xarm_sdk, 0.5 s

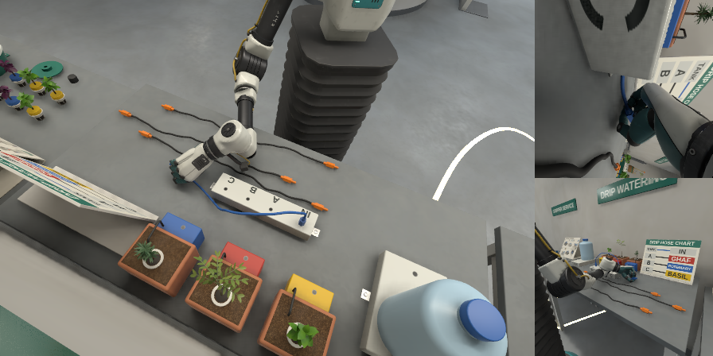R 367 -560 5, -39 -70 -60, 87 -49 0, 0, tips 18 41 107, 19 50 108, 7 46 61, -10 43 56, -22 42 50. Base. Camera 840 -390 681, -54 13 -83, 10 99 9
arm.set_servo_cartesian([366.9, -559.5, 5.1, -179.8, 52.9, 60.9])
arm.set_gripper_position(0)
arm.move_thumb(18.4, 40.6, 106.7)
arm.move_index(19.3, 50.1, 107.6)
arm.move_middle(6.6, 45.5, 61.0)
arm.move_ring(-10.4, 42.8, 55.7)
arm.move_little(-22.2, 42.3, 50.3)
base.move(0.0, 0.0, 0.0)

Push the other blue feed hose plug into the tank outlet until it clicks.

arm.set_servo_cartesian([366.8, -559.5, 5.1, -179.8, 53.0, 61.0])
arm.set_gripper_position(135)
arm.move_thumb(17.4, 24.4, 107.8)
arm.move_index(17.7, 70.0, 107.9)
arm.move_middle(6.6, 43.5, 73.5)
arm.move_ring(-10.3, 41.4, 63.0)
arm.move_little(-20.9, 40.2, 56.0)
base.move(0.0, -0.1, 0.0)
